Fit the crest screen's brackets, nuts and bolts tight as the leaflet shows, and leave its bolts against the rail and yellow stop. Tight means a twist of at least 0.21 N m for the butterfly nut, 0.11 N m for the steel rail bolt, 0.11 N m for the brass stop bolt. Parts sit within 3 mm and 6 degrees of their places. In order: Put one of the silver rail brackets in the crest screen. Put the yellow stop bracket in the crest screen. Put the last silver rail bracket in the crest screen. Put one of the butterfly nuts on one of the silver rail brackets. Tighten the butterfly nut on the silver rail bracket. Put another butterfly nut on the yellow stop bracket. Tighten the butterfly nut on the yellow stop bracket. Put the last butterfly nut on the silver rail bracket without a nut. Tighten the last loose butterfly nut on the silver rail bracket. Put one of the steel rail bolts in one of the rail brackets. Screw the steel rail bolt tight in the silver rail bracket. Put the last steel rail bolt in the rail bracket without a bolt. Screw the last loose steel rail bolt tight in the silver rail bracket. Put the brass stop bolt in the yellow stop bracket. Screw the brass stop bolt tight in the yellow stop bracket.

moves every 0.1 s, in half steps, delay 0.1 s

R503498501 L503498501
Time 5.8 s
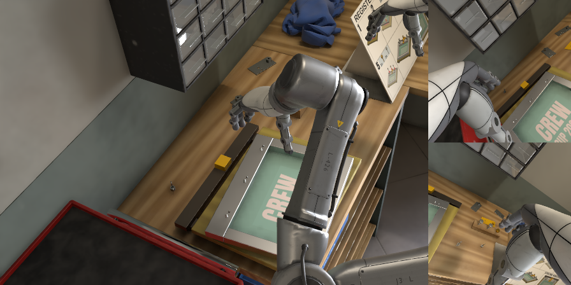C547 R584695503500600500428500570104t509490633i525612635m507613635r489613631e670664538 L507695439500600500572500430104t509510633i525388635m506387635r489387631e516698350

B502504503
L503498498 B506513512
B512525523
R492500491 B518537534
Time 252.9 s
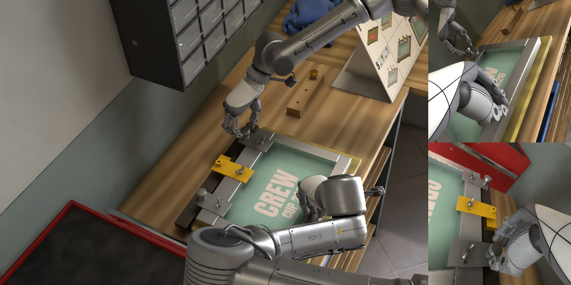C547 R493755501500600501422501437027t515529634i526572635m506572635r489543571e593672517 L535761434500600501536501407000t518455633i524443634m506441634r489439631e484678353

R500498494497466500500
hold
hold
R500500500501502499500t500501500i500499500
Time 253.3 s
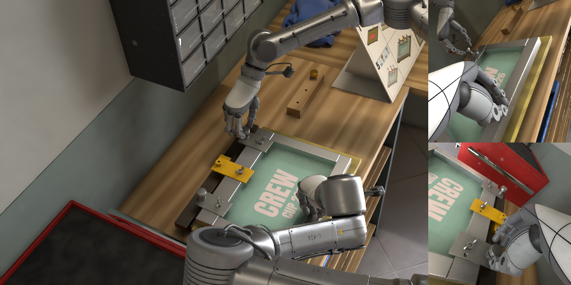C547 R494754500499600500432499426027t515529634i526572635m506572635r489543571e591676517 L535761434500600501536501407000t518455633i524443634m506441634r489439631e484678353

R500500500501508499500t501504500i500495500m500496500
R500500500500516500500
R500498500500524500500t501504500i500495500
R500498500500538500500t500499500i499500500
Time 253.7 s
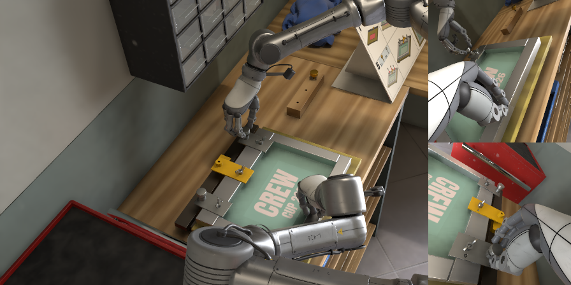C547 R493755500500600500427500432021t515532634i526568635m506569635r489543571e592675517 L535761434500600501536501407000t518455633i524443634m506442634r489439631e484678353

R500500500503548500500t500505498i499497499r500500499
R500500497501552501500t501511497i499494498m500497499r500500497e501442493 Lt499502501
R501498499501552501500t501516496i499492498m500495498
R500498497500550500500t501515496m500495498r500500497e503472494
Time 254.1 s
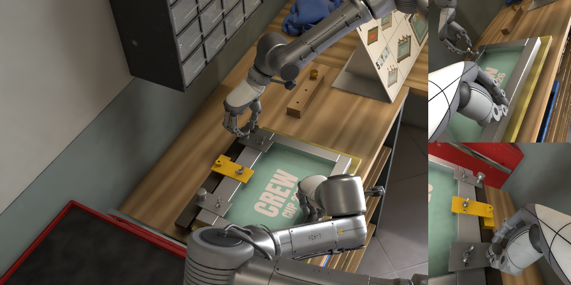C547 R494755501501600501406501466017t516534634i526568635m506567634r489543569e594663516 L535761434500600501536501407000t518455633i524443634m506441634r489439631e484678353

R500500494499550501500t501514496i498491497m500496498r500500497e519524512
R500500494499550501500t501515496i498490497m500496499r500500497 Lt499503501
R500500497500550503500t501515496i498491497r500500497
R498500496501564501500t501515496r500501497
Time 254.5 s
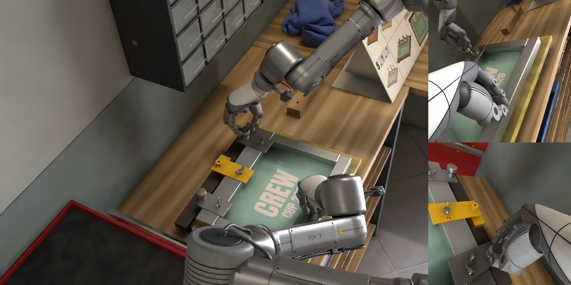C547 R494755501500600500400500502017t516534634i526567635m506566634r489543565e598669519 L535761434500600500536501407000t518455633i524443634m506441634r489439631e484678353

R498500496500586500500t501515495r500501497 Lt499504501
R497500497500602500500t501515495r500501497e460536488
R497500497501610501500t501515495r500501498
R497498497501610501500t501515496r500501498e420520466 Lt499502501
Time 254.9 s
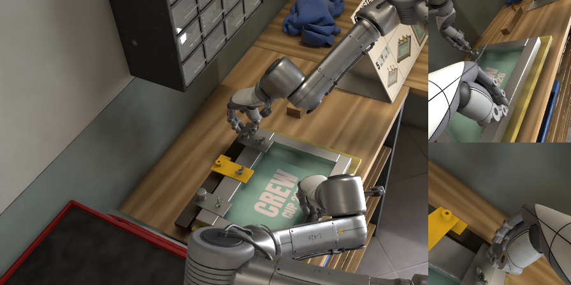C547 R494755500500600499426500567017t516533634i526567635m506565634r489545562e592676517 L535761434499600501536501407000t518455633i524443634m506442634r489439631e484678352

R497498497501610499500t501516496r500502499 Lt499500500i500499501m500499501
R497500497503610497500t501516496 Lt500499500
R499500499503610497500t501516495e408522444
R499500499500610497500t501516495i499493498 Lt499500500i500498501
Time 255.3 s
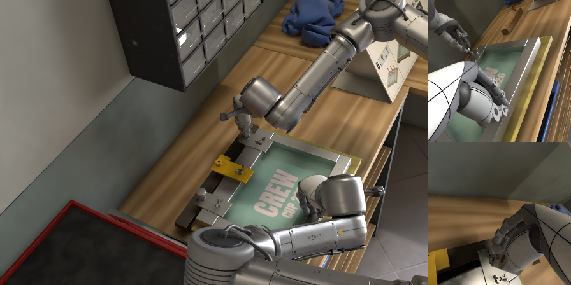C547 R494755500499600500497500600017t516533634i525566635m506565634r489547560e575680508 L535761434500600501536501407000t518455633i524443634m506442634r489439631e484678353

R499500499500610497500t501516495e419516438 Lt499501501
R500500497501586496500t501516495e433496446 Lt499502501i500497501
R499498499501542496500t501516495
R500498500500512497500t501515495 Lt499503501m501498501
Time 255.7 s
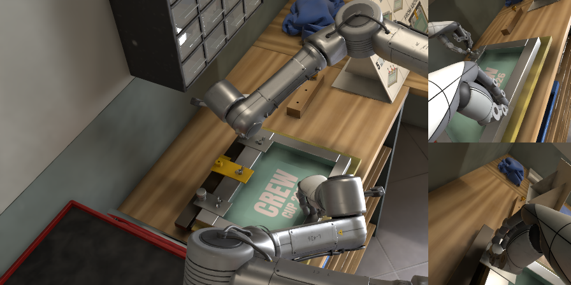C547 R493755500499600500553500585017t516534634i526566635m506566634r489547560e563681499 L535761434500600501536501407000t518455633i524443634m506441634r489439631e484678353

Rt501515495
Rt500515495 Lt499504501
R500500500499498499500t500508498i499496499m500498499 Lm500498501
R500500500499492499500t500500501i500499500m500499500
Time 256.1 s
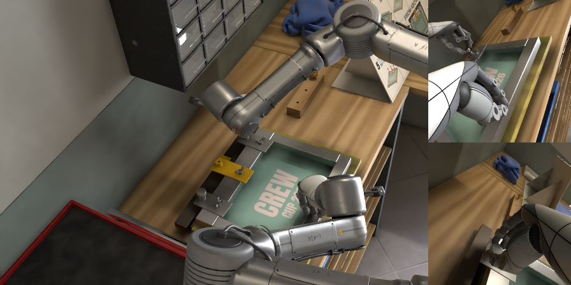C547 R493755500500600500553500585017t516534634i526567635m506566634r489547560e563681498 L535761434500600501536501407000t518455633i524443634m507442634r489439631e484678353

R500500500500470500500t500499500i500501500m500501500 Li501497501
R500500500500434500500
R503500500499410499500t500500499i500502500m500501500e552478541
R504500498499404499500t500499500m500501500 Lt499503501
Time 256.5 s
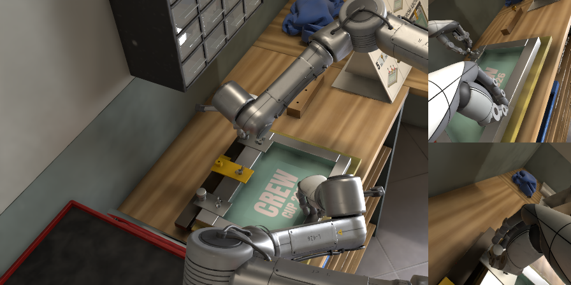C547 R493755500500600500514500599021t515531634i526568635m506568635r489547560e570678504 L535761434500600501536501407000t518455633i524443634m506442634r489439631e484678353

R503500500499402499500t500498500i500503500m500503500 Lt499502501i500498501
R503498500500402500500t500497500e573484544 Lm500499501
R503500500500402500500t500499500m500501500 Lt499501501
R501500499497402500500i500502500r500499502
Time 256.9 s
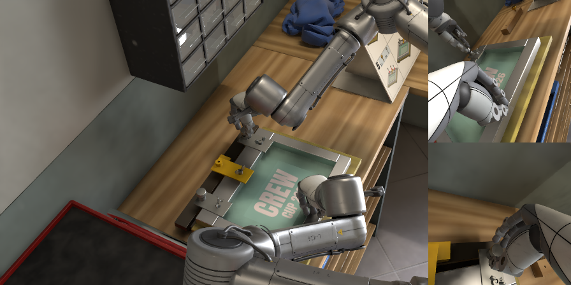C547 R493755500500600501444499583026t515529634i526571635m506571635r489547560e585674514 L535761434500600501536501407000t518455633i524443634m506441634r489439631e484678352

R503500500497402500500m500501500r500498505e570490530 Lt499502501
R501500501499402501500r500499506 Lt499503501
R501498501499404501500r500499506e539474513
R501500501497406500500r500499505 Lt499504501i501497501m500498501
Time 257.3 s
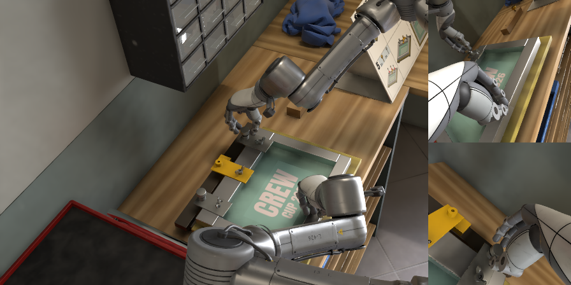C547 R494755500501600501403500525026t515529634i526572635m506571635r489545567e596670518 L535761434500600501536501407000t518455633i524443634m506441634r489439631e484678352

R500498500497416500500r500498504
R499498501497438500500r500499503e464430471
R496494504499454501500e460442470
R496494504499462501500e481494491
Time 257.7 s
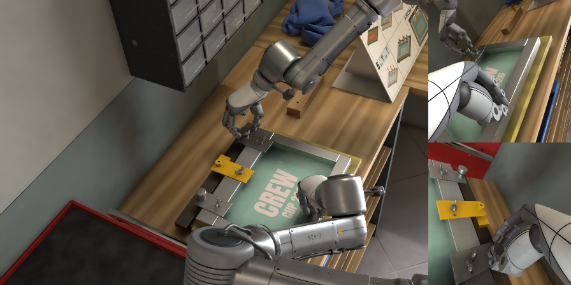C547 R494755500500600501403500475026t515529634i526572635m506572635r489543571e592658514 L535761434500600501536501407000t518455633i524443634m506441634r489439631e484678353

R499498499500462500500
R503502497501450499500
R501500499501436499500 Lt499503501i500498501
R501498499499430499500
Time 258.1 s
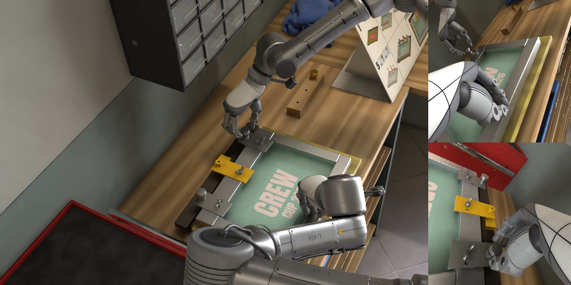C547 R493755501499600501419500442026t515529634i526572635m506572635r489543571e593669517 L535761434500600501536501407000t518455633i524443634m506441634r489439631e484678353

R501498496497454500500
R501498496499482499500
hold
hold
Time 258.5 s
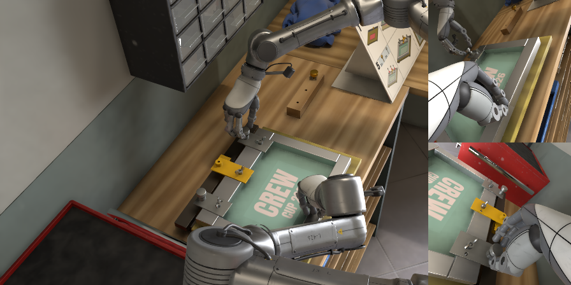C547 R494755500499600500433500426026t515529634i526572635m506572635r489543571e591675517 L535761434500600501536501407000t518455633i524443634m506441634r489439631e484678353

R497500500500504500500t500502500i500498500m501499501
R496500499500508500500t501505500i500495500m501496501
R499500499500516500500i500495500
R500500497501524499500t500501500i500498500m500498500e503478500
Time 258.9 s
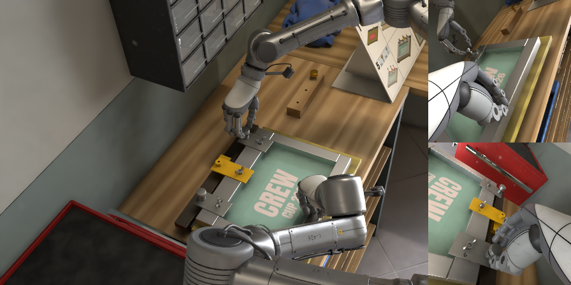C547 R493755500500600500428500430021t515531635i526568636m507569636r489543571e591674517 L535761434500600501536501407000t518455633i524443634m506441634r489439631e484678353

R499500499501536499500t500504499i499499500m500499499r500500499
R499500499500546500500t501510497i499497499m499497498r500500497
R501500499501550501500t501516495i499494498m499494497e499440489
R500498497501552501500t501515496r500500497
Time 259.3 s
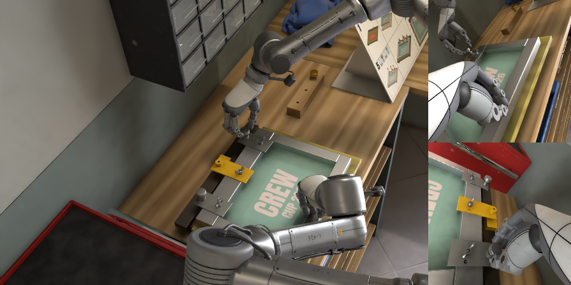C547 R493755501501600500410501456018t516533634i525568635m506566634r489544569e592664516 L535761434500600501536501407000t518455633i524443634m506441634r489439631e484678353

R499496499501548501500t501515496i499492498m500495499r500500497e486440480
R498496496499540501500t501515496r500500497
R501498493499538501500t501515495m500497499r500500497
R500500494499540501500t501515495r500501497
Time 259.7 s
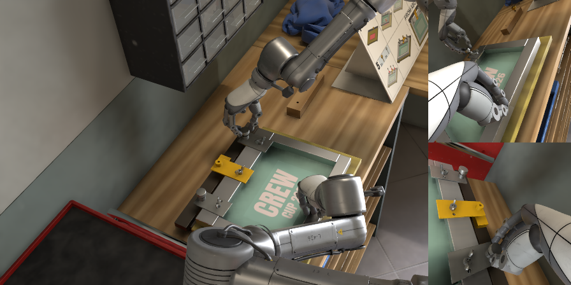C547 R493755501501600500401501487016t516533634i526567636m506564634r489544565e593659515 L535761434500600501536501407000t518455633i524443634m506441634r489439631e484678353

R500498494500540503500t501515495r500501497
R500498494501544501500t501515496r500501497
R498500496500570500500t501515496i499492497e492536503
R498498496500596500500t501515496r500501498
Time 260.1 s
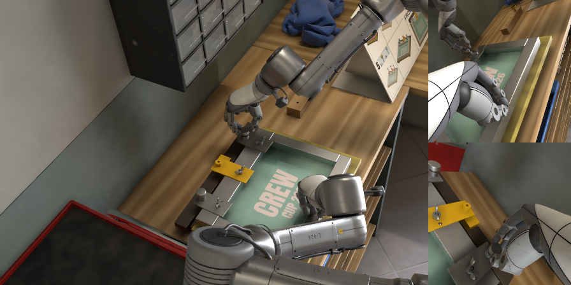C547 R494755501500600500403500525016t516534634i526567635m506565634r489545562e596668518 L535761434500600501536501407000t518455633i524443634m506441634r489439631e484678352

R497498495500608500500t501515496e445524480
R496498496500610500500t501515496r500502499
R496498496501610499500t501515495i498493498e413514460
R497498497501610499500t501516495
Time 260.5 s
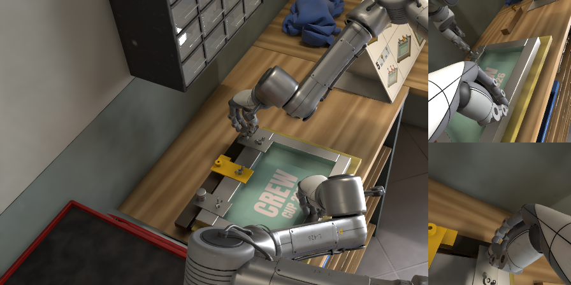C547 R493755500499600499451501587016t516533634i526567635m506564634r489547560e583672513 L535761434500600501536501407000t518455633i524443634m506441634r489439631e484678352

R497498497503610497500t501516495e409516446
R499498499503610497500t501516495
R499498499503610497500t500516495e419524438
R499498499501600496500t500516495
